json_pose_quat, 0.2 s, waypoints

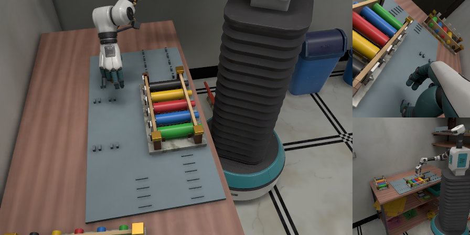R 423 -456 916, 0 0 -100, 87 49 0, 36, tips 15 22 124, 23 73 125, 6 72 125, -10 41 66, -22 39 59. Base. Camera 1144 32 1621, -64 -24 -73, -34 94 -1
{"arm": {"position": [0.423, -0.456, 0.916], "rotation": [0.000, -0.505, -0.863, 0.002], "gripper": 0.036, "thumb": [0.015, 0.022, 0.124], "index": [0.023, 0.073, 0.125], "middle": [0.006, 0.072, 0.125], "ring": [-0.010, 0.041, 0.066], "little": [-0.022, 0.039, 0.059]}, "base": [0.000, 0.000, 0.000]}

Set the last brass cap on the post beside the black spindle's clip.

{"arm": {"position": [0.390, -0.495, 0.907], "rotation": [0.000, -0.384, -0.923, 0.001], "thumb": [0.015, 0.021, 0.124], "index": [0.024, 0.072, 0.125], "little": [-0.021, 0.039, 0.059]}}
